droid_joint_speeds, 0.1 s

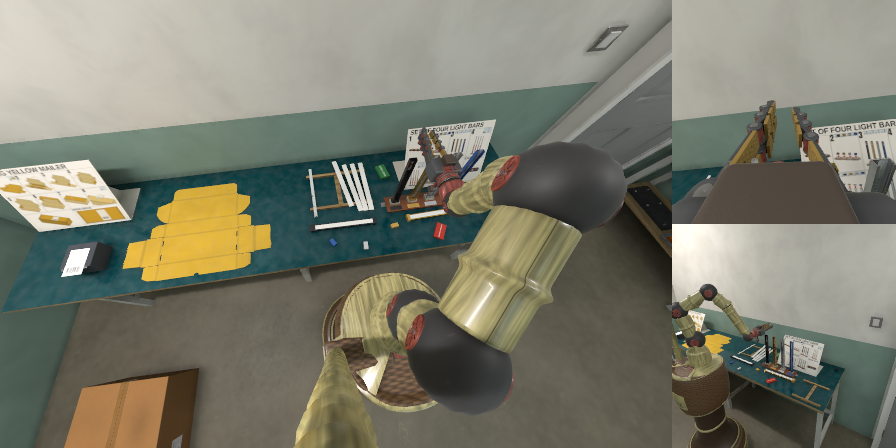R joints 39 -16 67 101 -42 -69 22, 593 -230 1156, 100 -1 -1, -1 -100 -8, 25. Torso joints 258. Base. Head -9 64. Camera 35 180 1728, 43 -7 -90, -15 -99 0

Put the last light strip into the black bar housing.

[-0.79, 0.06, -0.27, -0.05, 0.90, 1.05, 0.14, 0.81, 0.000, 0.000, 0.000, 0.00, 0.00, 0.00]
